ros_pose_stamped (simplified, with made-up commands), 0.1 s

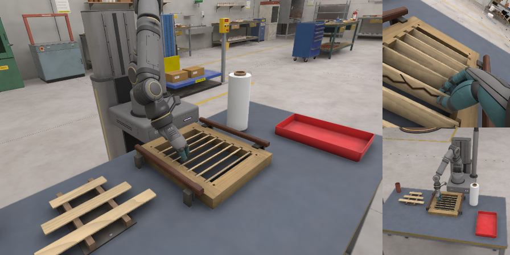R 391 -109 29, -20 29 -94, 96 -15 -25, 2, tips 13 32 104, 20 46 105, 5 46 105. Base. Camera 859 -496 420, -66 61 -44, 69 72 -3
pose: {position: {x: 0.3912, y: -0.1087, z: 0.0289}, orientation: {x: -0.759, y: -0.626, z: -0.016, w: 0.177}}
gripper: {position: 0.0017}
thumb: {thumb_x: 0.0129, thumb_y: 0.0317, thumb_z: 0.1040}
index: {index_x: 0.0201, index_y: 0.0457, index_z: 0.1055}
middle: {middle_x: 0.0053, middle_y: 0.0464, middle_z: 0.1052}
base: {forward: 0.0000, left: 0.0000, turn_left: 0.000}

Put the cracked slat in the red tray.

pose: {position: {x: 0.3974, y: -0.1085, z: 0.0359}, orientation: {x: -0.752, y: -0.629, z: -0.004, w: 0.196}}
gripper: {position: 0.0000}
thumb: {thumb_x: 0.0140, thumb_y: 0.0453, thumb_z: 0.0989}
index: {index_x: 0.0181, index_y: 0.0367, index_z: 0.1015}
middle: {middle_x: 0.0047, middle_y: 0.0392, middle_z: 0.1016}
base: {forward: 0.0001, left: 0.0000, turn_left: 0.000}
